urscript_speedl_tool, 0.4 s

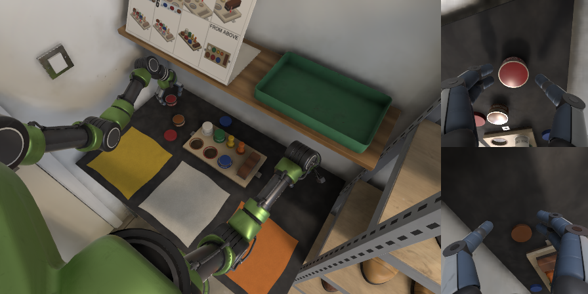R 311 920 437, 0 100 0, -85 0 -53, 73, tips 0 -46 145, 12 45 146, -12 44 146. L -222 956 864, 0 100 0, 83 0 56, 70, tips 0 44 145, 12 -43 146, -12 -42 147. Base. Camera 991, 1 85 52, 100 -1 0

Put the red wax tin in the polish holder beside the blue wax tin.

speedl(in_tool([0.000, 0.000, 0.000, 0.00, 0.00, 0.00]), a=5) # right
rq_move(106) # right
set_thumb([0.000, 0.000, 0.000]) # right
set_index([0.000, 0.000, 0.000]) # right
set_middle([0.000, 0.000, 0.000]) # right
speedl(in_tool([0.000, 0.000, 0.009, 0.00, 0.00, 0.00]), a=5) # left
rq_move(113) # left
set_thumb([0.000, 0.000, 0.000]) # left
set_index([0.000, 0.000, 0.000]) # left
set_middle([0.000, 0.000, 0.000]) # left
set_base([0.000, 0.000, 0.000])
